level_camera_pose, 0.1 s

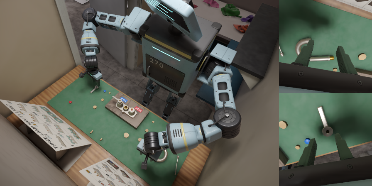R -242 978 771, 0 100 0, -75 0 66, 41. L 103 915 250, -1 100 0, -84 0 54, 50. Base. Camera 1058, 6 81 58, 100 -7 0
R439745443500600500425500566041 L526729312499600500416500554050 B500500500

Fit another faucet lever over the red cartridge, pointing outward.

R438751444500600500425500566041
